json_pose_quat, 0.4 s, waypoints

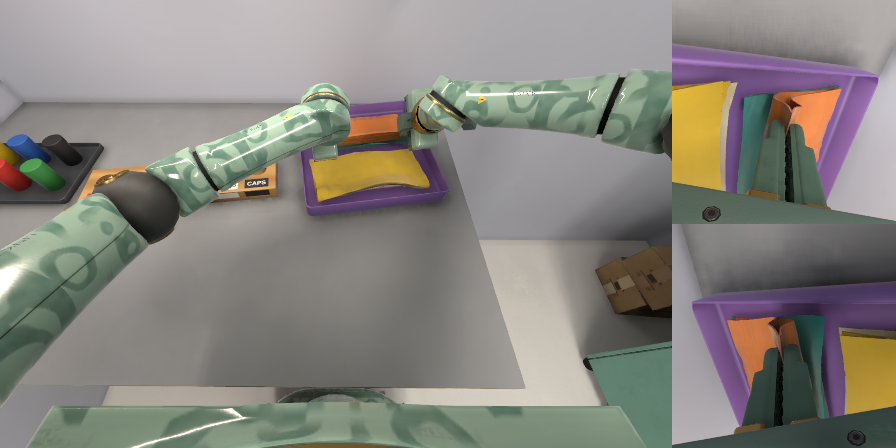R 712 -165 843, 64 9 -76, -75 -13 -65, 2. L 679 37 843, 64 10 -76, 75 12 65, 2. Base. Head 0 57. Camera 176 0 1266, 54 0 -84, 0 -100 0
{"right": {"position": [0.712, -0.165, 0.843], "rotation": [0.259, -0.715, 0.608, -0.230], "gripper": 0.002}, "left": {"position": [0.679, 0.037, 0.843], "rotation": [0.228, 0.608, 0.714, 0.262], "gripper": 0.002}, "base": [0.000, 0.000, 0.000], "head": [0.000, 1.001]}

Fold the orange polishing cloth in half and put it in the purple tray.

{"right": {"position": [0.701, -0.167, 0.833], "rotation": [0.251, -0.718, 0.609, -0.224], "gripper": 0.000}, "left": {"position": [0.669, 0.035, 0.833], "rotation": [0.217, 0.610, 0.719, 0.254], "gripper": 0.000}}
